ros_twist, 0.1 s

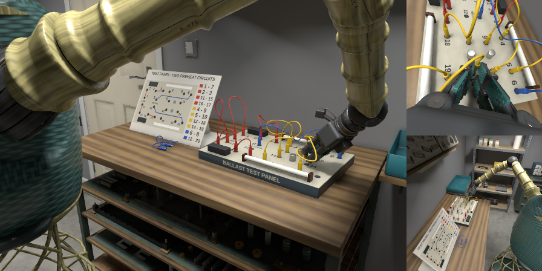R 802 -272 79, 6 67 -74, 100 -9 0, 11. Base. Camera 55 -824 441, 51 79 -33, 84 -55 -2

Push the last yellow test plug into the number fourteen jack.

twist: {linear: {x: 0.001, y: -0.002, z: -0.025}, angular: {x: 0.00, y: 0.00, z: 0.00}}
gripper: {position: 0.000}
cmd_vel: {linear: {x: 0.000, y: 0.000}, angular: {z: 0.00}}
